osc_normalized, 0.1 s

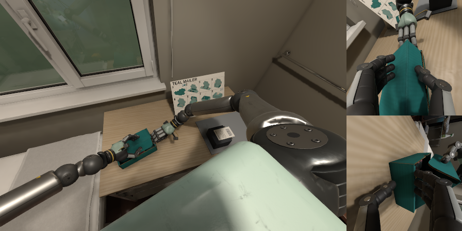R 485 -124 55, -1 86 -51, -3 51 86, 39, tips 0 -28 145, 23 30 147, 0 29 147, -23 29 147. L 474 -9 143, 30 -78 -55, -89 -2 -45, 44, tips 0 33 145, 23 -29 147, 0 -29 147, -23 -28 146. Base. Head -30 52. Camera 115 -38 780, 53 -31 -79, -50 -87 0

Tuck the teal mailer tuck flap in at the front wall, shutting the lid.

[0.000, 0.000, 0.000, 0.000, 0.000, 0.000, 0.62, 0.000, 0.000, 0.000, 0.000, -0.009, -0.001, 0.000, 0.000, 0.000, 0.000, 0.000, 0.000, -0.021, -0.002, -0.039, 0.003, -0.121, 0.001, 0.35, 0.000, 0.000, 0.000, 0.000, 0.000, 0.000, 0.000, 0.000, 0.000, 0.000, 0.000, 0.000, 0.000, 0.000, 0.000, 0.000, 0.000]
